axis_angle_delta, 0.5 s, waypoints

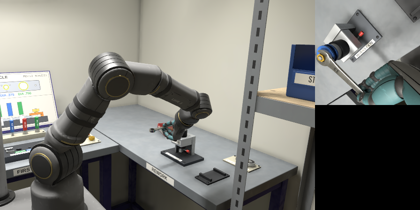R 469 68 142, 1 100 -9, 3 -9 -100, 0, tips 13 32 104, 19 43 105, 7 43 104. Base. Camera -156 -685 466, 60 77 -24, 80 -60 4

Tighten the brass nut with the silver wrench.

position: 0.2 3.4 0.0; rotation: -0.01 0.02 -1.00 19.3; thumb: 0.4 3.2 -1.7; index: -0.4 -1.6 -0.8; middle: -0.3 -1.6 -1.0
base: 0.0 0.0 0.0
